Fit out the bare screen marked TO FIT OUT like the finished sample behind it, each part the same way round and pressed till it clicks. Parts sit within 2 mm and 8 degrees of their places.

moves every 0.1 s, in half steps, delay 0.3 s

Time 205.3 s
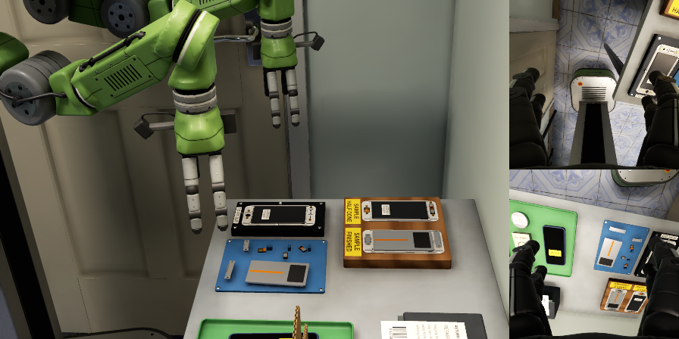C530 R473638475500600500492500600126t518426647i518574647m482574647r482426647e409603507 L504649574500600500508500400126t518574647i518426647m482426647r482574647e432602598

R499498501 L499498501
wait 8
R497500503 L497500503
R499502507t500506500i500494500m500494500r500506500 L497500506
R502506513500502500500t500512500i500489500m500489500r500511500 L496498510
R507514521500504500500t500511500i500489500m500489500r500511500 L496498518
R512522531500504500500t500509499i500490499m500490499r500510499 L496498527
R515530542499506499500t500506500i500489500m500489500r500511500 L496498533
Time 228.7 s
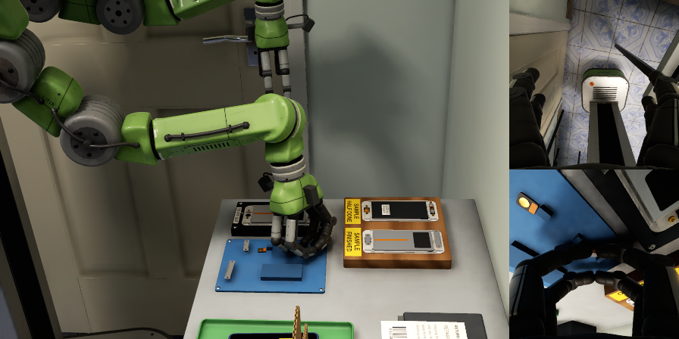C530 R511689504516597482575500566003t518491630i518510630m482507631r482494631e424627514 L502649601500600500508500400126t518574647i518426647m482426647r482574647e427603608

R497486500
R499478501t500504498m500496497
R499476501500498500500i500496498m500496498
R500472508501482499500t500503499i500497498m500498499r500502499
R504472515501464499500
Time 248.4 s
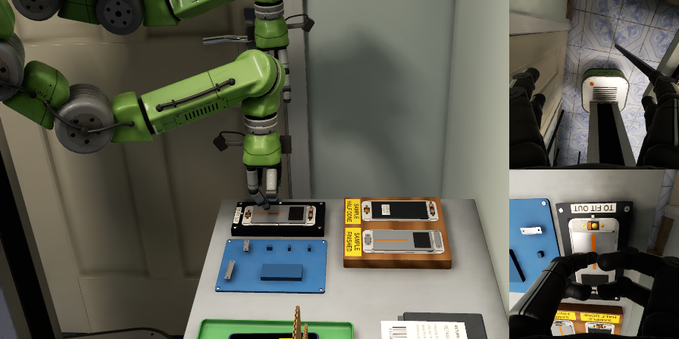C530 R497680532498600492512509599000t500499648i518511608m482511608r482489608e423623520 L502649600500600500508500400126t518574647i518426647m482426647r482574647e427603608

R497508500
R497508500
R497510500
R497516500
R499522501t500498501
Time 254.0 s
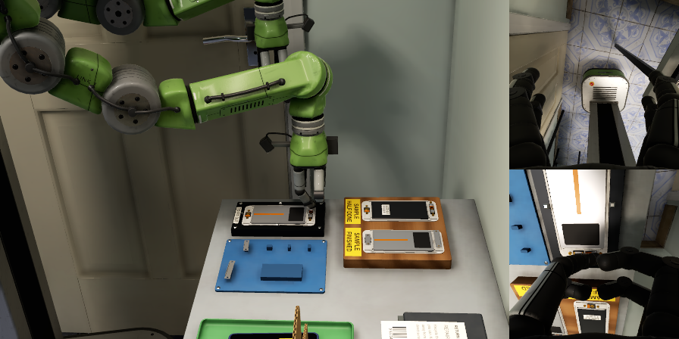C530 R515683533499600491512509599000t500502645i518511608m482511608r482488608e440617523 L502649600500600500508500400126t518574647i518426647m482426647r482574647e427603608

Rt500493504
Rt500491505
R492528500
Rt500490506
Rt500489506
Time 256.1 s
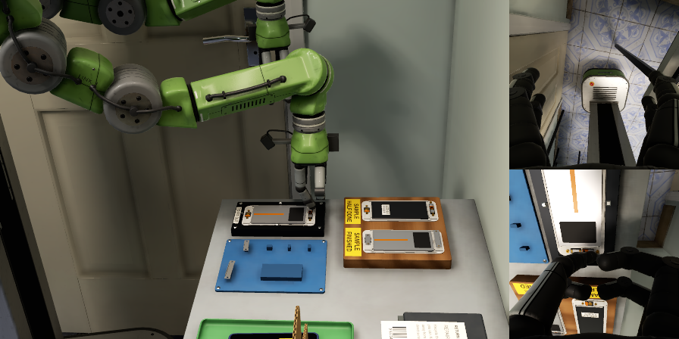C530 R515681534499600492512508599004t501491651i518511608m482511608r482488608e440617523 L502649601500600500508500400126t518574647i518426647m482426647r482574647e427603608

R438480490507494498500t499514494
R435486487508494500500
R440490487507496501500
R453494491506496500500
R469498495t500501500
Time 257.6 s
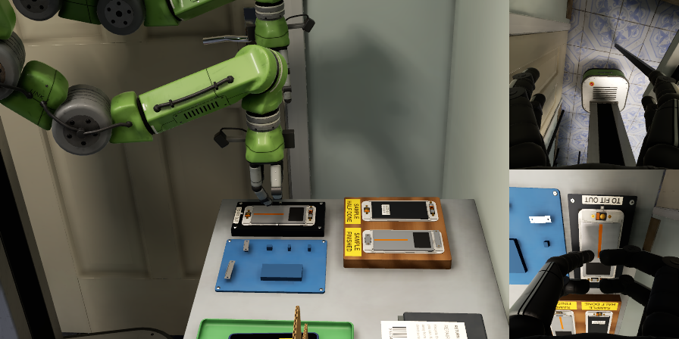C530 R495674529500600500507500600030t505476653i518523632m482522632r482478632e420623517 L502649600500600500508500400126t518574647i518426647m482426647r482574647e427603608

Rt504489496i500515498m500515498
Rr500495499
hold
R497500497500496500500t501506500i500495500m500494500r500506500e503512500
R494500494501490499500t500512500i500489500m500488500r500512500e499514499
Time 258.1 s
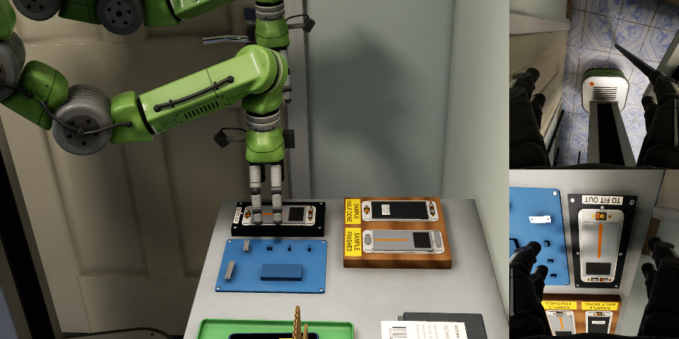C530 R495674529500600500507500600126t517427647i518573647m482573647r482427647e420623517 L502649600500600500508500400126t518574647i518426647m482426647r482574647e427603608

R493502487500484497500t500512500i500488500m500488500r500512500e493508496
R490502485500478497500t500509500i500489500m500489500r500511500e487500496
R487504482500474497500t500506500i500489500m500489500r500511500e486502495
R487502479500472497500t500504500i500489500m500489500r500511500e484500493 Le503502500
R487504479500472497500t500505500i500489500m500489500r500511500
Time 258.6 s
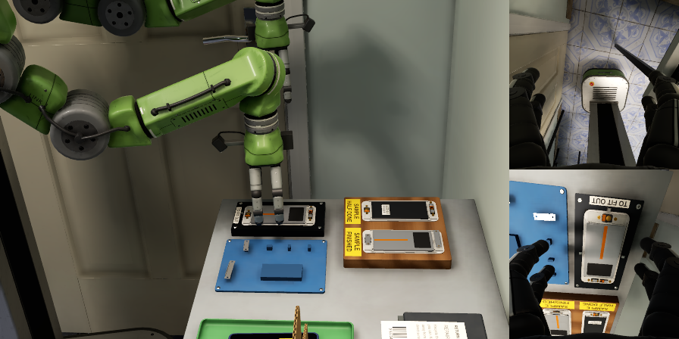C530 R494675527501600501495500600104t518440647i518560647m482560647r482440647e418625516 L502649600500600500508500400126t518574647i518426647m482426647r482574647e427604608

R488504480500474497500t500506500i500489498m500488496r500511496
R488504480500474497500t500508500i500489493m500488492r500511492
R487502479501472496500t500509500i500488487m500488486r500512486
R486504480501472496500t500509497i500488487m500489488r500512488
R486504480500474497500t500509493i500489491m500490492r500511492
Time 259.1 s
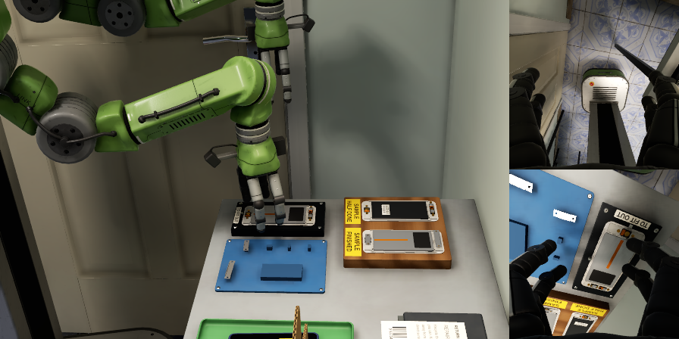C530 R492676521504600502470500595076t518450647i518542644m482540643r482459643e413625515 L502649600500600500508500400126t518574647i518426647m482426647r482574647e427604608

R487502479500474497500t500509489i500490496m500490497r500510497
R487502479501472496500t500512487i500491498m500490499r500510499
R486504480503472497500t500510491i500489499m500488500r500512500
R486504478501474499500t500508496i500493500m500495500r500505500
R487504479500474497500t500505499i500495500m500495500r500505500
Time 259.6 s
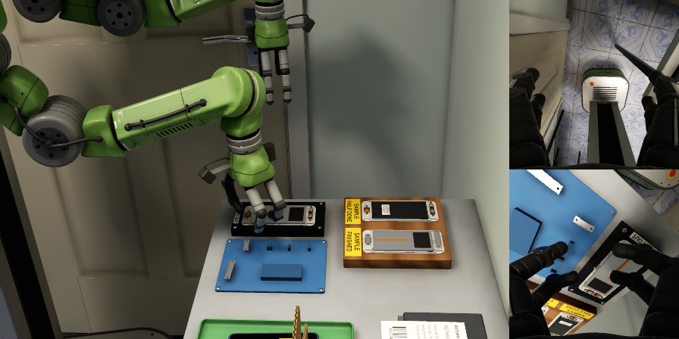C530 R489677516506600504449500586045t518464637i518526631m482525631r482475631e409625514 L502649600500600500508500400126t518574647i518426647m482426647r482574647e427604608

R486504480501472496500t500505500i500496500m500497500r500503500
R484502479503472497500t500507500r500503500
R484502479501474499500t500507500
R486504478501474499500t500506500
R486504478501474499500t500505500i500499500
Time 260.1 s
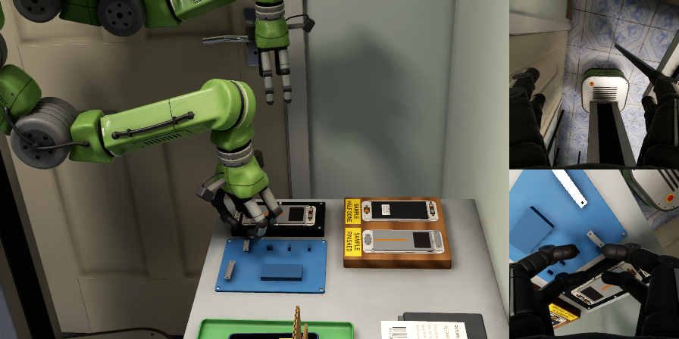C530 R485678510507599508426500568022t518478631i518516631m482515631r482485631e404625513 L502649600500600500508500400126t518574647i518426647m482426647r482574647e427604608

R486504478503472497500t500504497i500492496m500492496r500508496
R486502478503472497500t500502500i500499500m500499500r500501500
R486502478501474499500m500501501r500499501
R484502479503474500500t500500501
R484504479503472500500i500502501
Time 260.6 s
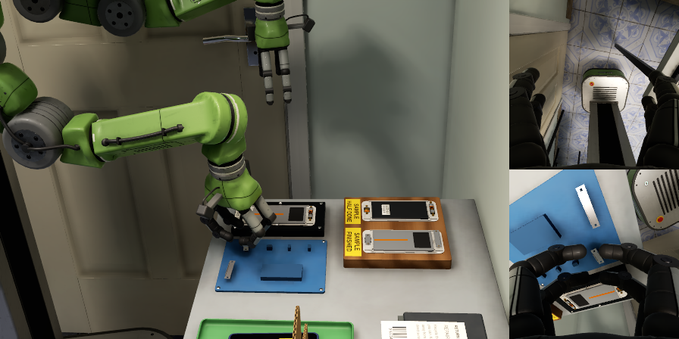C530 R482680503507599512412500547009t518486630i518511629m482511629r482489629e402625512 L502649600500600500508500400126t518574647i518426647m482426647r482574647e427604608

R486504478501472499500m500501500r500499500
R486506478501476499500
R487510482503480500500
R490514487503486500500
R494514494500492500500
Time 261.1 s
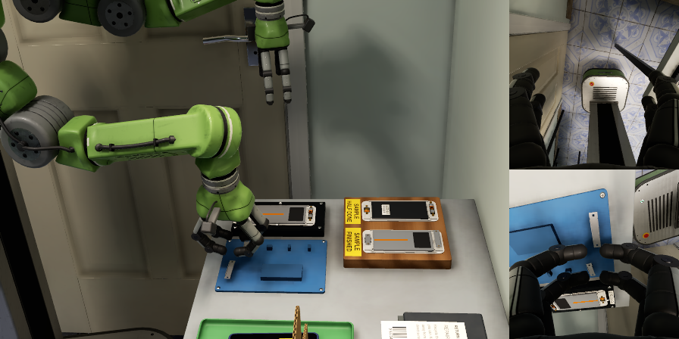C530 R478681497504599516403500523012t518486631i518514631m482514631r482486631e402624512 L502649600500600500508500400126t518574647i518426647m482426647r482574647e427604608

R497510500
R499504501
hold
hold
R499500501
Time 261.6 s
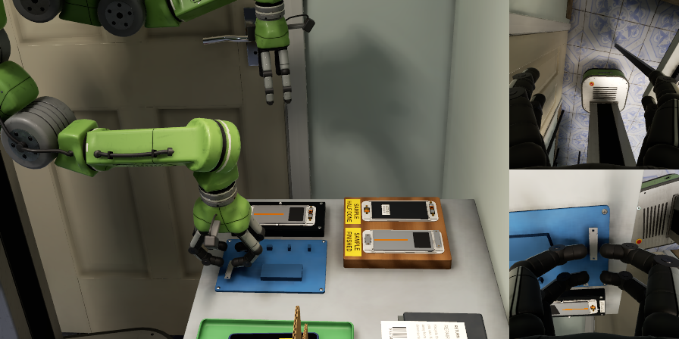C530 R477684496502599517401499516012t518486631i518514631m482514631r482486631e403624511 L502649600500600500508500400126t518574647i518426647m482426647r482574647e427604608

R500504503500502497500
R500510503
R499514501
R499512501
R499508501
R497504500
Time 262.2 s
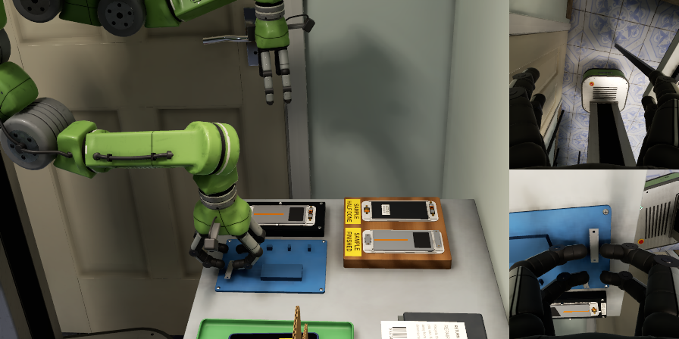C530 R477686496504598517401501517012t518486631i518514631m482514631r482486631e402625512 L502649600500600500508500400126t518574647i518426647m482426647r482574647e427604608

hold
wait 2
Rt500505500i500495500m500495500r500505500
hold
Rt500505500i500495500m500495500r500505500
Rt500504500i500495500m500495500r500505500
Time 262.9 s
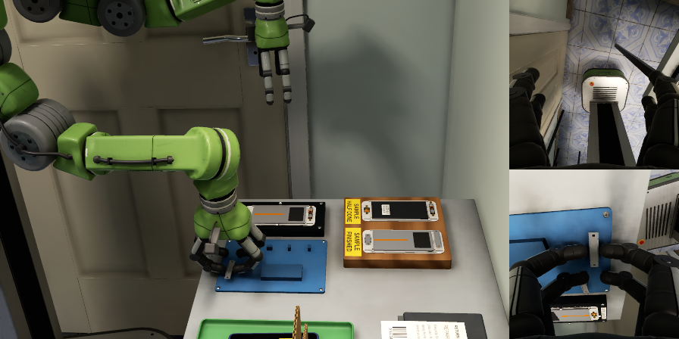C530 R477688496504598517401501517012t518486631i518514631m482514631r482486631e402625512 L502649600500600500508500400126t518574647i518426647m482426647r482574647e427604608

Rt500499500i500499500m500495500r500505500
Rt500500499i500497498m500499499r500501499
Rt500502497i500495496m500497497r500503497
Rt500504498i500494497m500496497r500504497
R499494501
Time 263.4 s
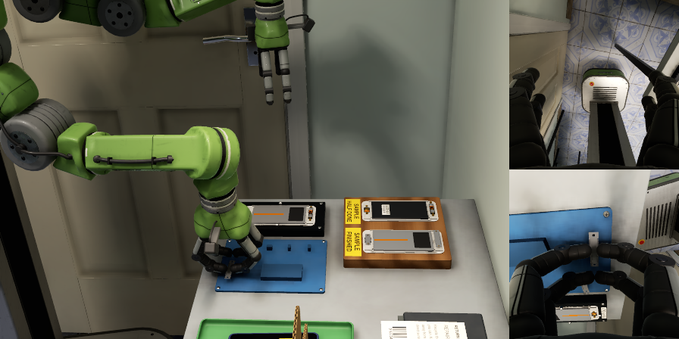C530 R477688496504598517402501517004t518490631i518510632m482507631r482493631e402625512 L502649600500600500508500400126t518574647i518426647m482426647r482574647e427604608

R499486501
R499482501
R499480501
R506480508
R519482521
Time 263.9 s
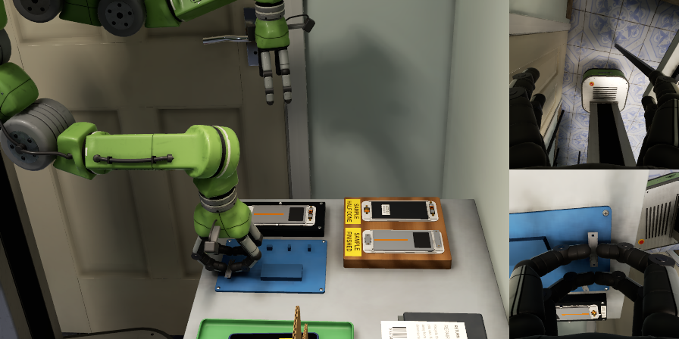C530 R477687496504598517402501517004t518490631i518510631m482506630r482494630e402625512 L502649600500600500508500400126t518574647i518426647m482426647r482574647e427604608

R536486535500498500500
R550492549
R562496560500498500500
R567498566500496500500
R570496568
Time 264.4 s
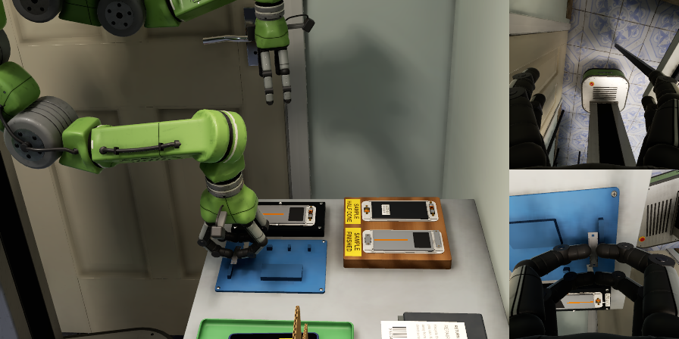C530 R483682502503599517401501516004t518490631i518510631m482506630r482494630e407624511 L502649600500600500508500400126t518574647i518426647m482426647r482574647e427604608

R570496571501498499500
R567496568501498499500
R563496564501498499500
R555498556
R544498543501498499500
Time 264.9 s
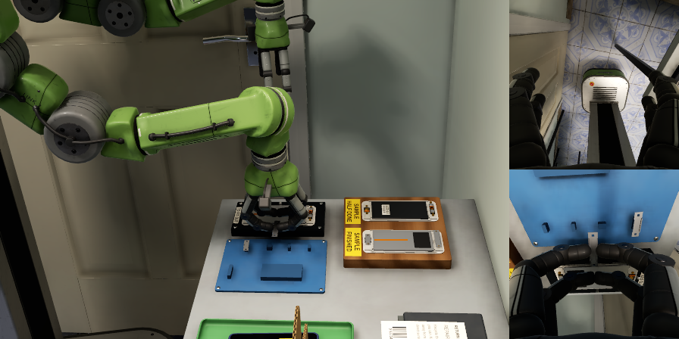C530 R502682520502599517401500514004t518490631i518510631m482506630r482494630e425622513 L502649600500600500508500400126t518574647i518426647m482426647r482574647e427604608

R532500531
R517504517
R504506507
hold
hold
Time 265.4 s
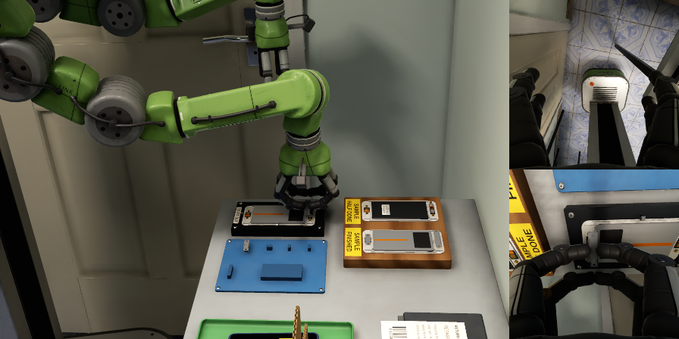C530 R514682532502599517401500512004t518490631i518510631m482506630r482494630e436619516 L502649601500600500508500400126t518574647i518426647m482426647r482574647e427604608

hold
hold
R500502500
R500506500
R499510499
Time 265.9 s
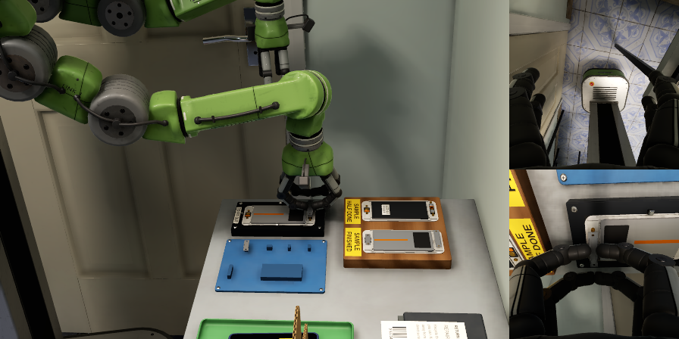C530 R515683533502598517401500512004t518490631i518510631m482506630r482494630e436619516 L502649600500600500508500400126t518574647i518426647m482426647r482574647e427604608

R497512500
R497510500
R499506501
hold
hold
